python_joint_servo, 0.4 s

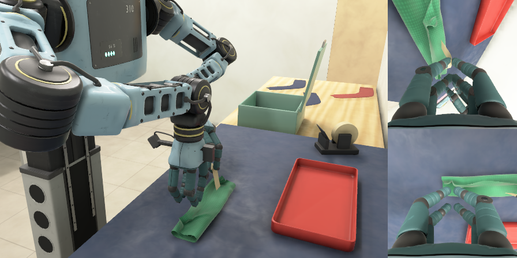R joints 71 42 -96 122 68 -82 -8, 347 -105 90, 0 0 -100, -2 100 0, 3, tips 19 -10 131, 19 10 131, -19 10 131, -19 -10 131. L joints 45 52 -99 139 -5 -60 -82, 337 35 97, 58 -45 -68, 77 3 64, 0, tips 18 5 132, 19 -8 133, -19 -4 132, -19 5 132. Torso joints 811. Base. Camera 623 -688 485, -39 85 -35, 91 42 1
right.servo_j([1.242, 0.730, -1.680, 2.134, 1.180, -1.434, -0.143])
right.gripper.move(0.003)
right.move_thumb(0.019, -0.010, 0.131)
right.move_index(0.019, 0.010, 0.131)
right.move_middle(-0.019, 0.010, 0.131)
right.move_ring(-0.019, -0.010, 0.131)
left.servo_j([0.784, 0.909, -1.724, 2.428, -0.093, -1.052, -1.429])
left.gripper.move(0.000)
left.move_thumb(0.018, 0.005, 0.132)
left.move_index(0.019, -0.008, 0.133)
left.move_middle(-0.019, -0.004, 0.132)
left.move_ring(-0.019, 0.005, 0.132)
torso.move(0.811)
base.move(0.000, 0.000, 0.000)

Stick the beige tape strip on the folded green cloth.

right.servo_j([1.242, 0.730, -1.679, 2.132, 1.181, -1.433, -0.144])
right.gripper.move(0.004)
left.servo_j([0.757, 0.837, -1.737, 2.404, -0.131, -1.089, -1.430])
left.move_thumb(0.019, -0.030, 0.105)
left.move_index(0.019, 0.039, 0.089)
left.move_middle(-0.019, 0.042, 0.087)
left.move_ring(-0.019, -0.040, 0.089)
